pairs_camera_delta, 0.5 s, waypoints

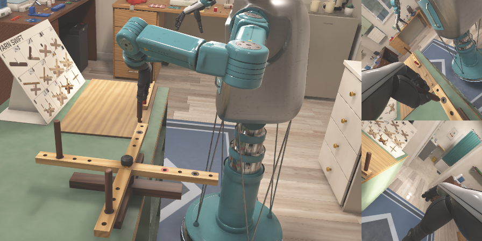R 41 -438 1783, -8 89 46, -98 -15 14, 96, tips 15 -12 123, 21 106 124, 4 106 125. L -114 -70 1078, -11 91 41, -5 40 -91, 7, tips 15 -34 124, 24 -52 126, 7 -58 126. Base. Camera 1436, 8 -89 -46

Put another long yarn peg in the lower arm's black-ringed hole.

R: position x=+0 y=+0 z=+0 rotation rx=-0.1 ry=+0.1 rz=+0.0 thumb thumb_x=+0 thumb_y=+0 thumb_z=+0 index index_x=+0 index_y=+0 index_z=+0 | L: position x=+0 y=+10 z=+5 rotation rx=+0.2 ry=+0.4 rz=-0.2 grip=-7 thumb thumb_x=+1 thumb_y=-8 thumb_z=-2 index index_x=-1 index_y=+3 index_z=-1 middle middle_x=+0 middle_y=+6 middle_z=-2 | base forward=+0 left=+0 turn_left=+0.0
